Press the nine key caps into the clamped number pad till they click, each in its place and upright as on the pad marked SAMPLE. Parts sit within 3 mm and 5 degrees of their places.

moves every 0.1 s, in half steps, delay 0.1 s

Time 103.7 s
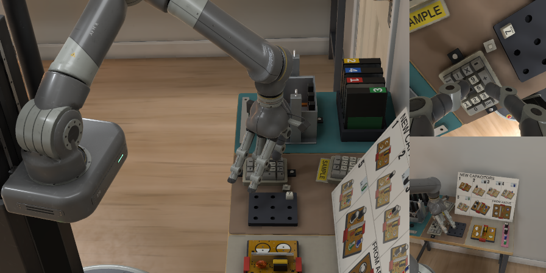C539 R520777569500600500430500428020t500476677i530625657m500520678r470622660e439673616

R528500454500604500500e544572516
R526502461500600500500
R521514469500586500500
R514524480500566500500
R505522492499536498500
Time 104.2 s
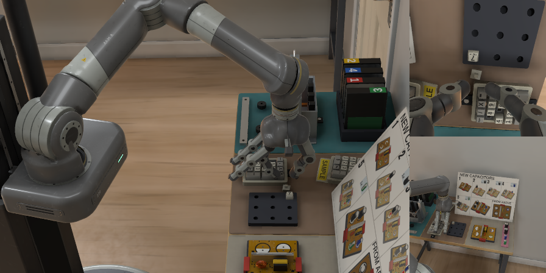C539 R526779559500600500401500512020t500477676i530625657m500520678r470622660e450691620

R500514496499512498500
hold
hold
R500500500500498500500
hold
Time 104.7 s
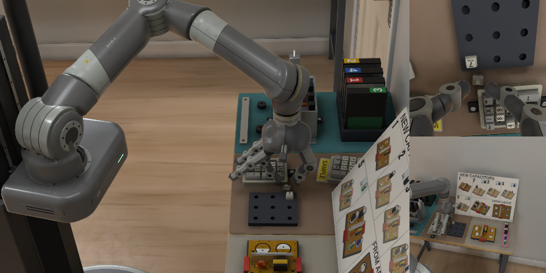C539 R527782558500600500403500523020t500477676i530625657m500520678r470622660e452696621

R500502500
R500512500501500502500
R499522498
R499524498501500502500
R498520501
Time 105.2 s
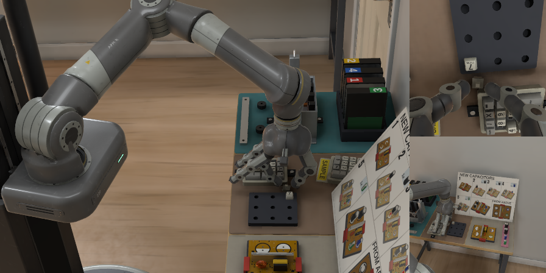C539 R527784558499600500403499522020t500477676i530625657m500520678r470622660e453698620

R500516500
R500514500
hold
hold
hold
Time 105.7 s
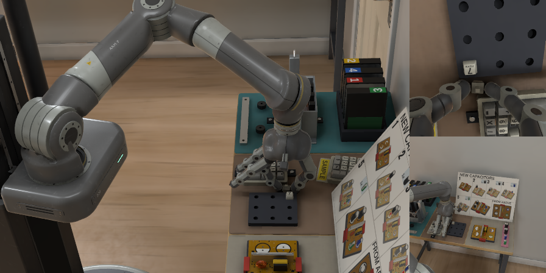C539 R527788558499600500402499522020t500477676i530625657m500520678r470622660e454700620

Rt500505500m500494500r500503497
hold
Rt500506500m500494500
Rt500502499m500498499
Rt500504498i500497503m500496498r500502498
Ri500494505r500500499
